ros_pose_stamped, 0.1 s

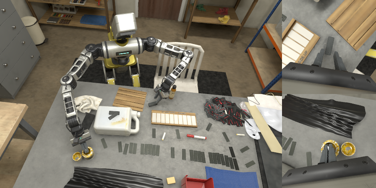R 691 -352 786, 56 13 -82, 23 -97 0, 1. L 415 188 767, 2 -34 -94, -100 -8 0, 32. Base. Camera 1090 -158 1848, -56 18 -81, 25 97 4
right_pose: {position: {x: 0.6912, y: -0.3523, z: 0.7860}, orientation: {x: -0.947, y: -0.112, z: -0.300, w: 0.034}}
right_gripper: {position: 0.0014}
left_pose: {position: {x: 0.4149, y: 0.1881, z: 0.7669}, orientation: {x: 0.724, y: -0.669, z: 0.125, w: 0.117}}
left_gripper: {position: 0.0318}
base: {forward: 0.0000, left: 0.0000, turn_left: 0.000}

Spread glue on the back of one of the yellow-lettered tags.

right_pose: {position: {x: 0.6911, y: -0.3523, z: 0.7874}, orientation: {x: -0.947, y: -0.112, z: -0.300, w: 0.034}}
right_gripper: {position: 0.0002}
base: {forward: -0.0001, left: 0.0000, turn_left: 0.000}
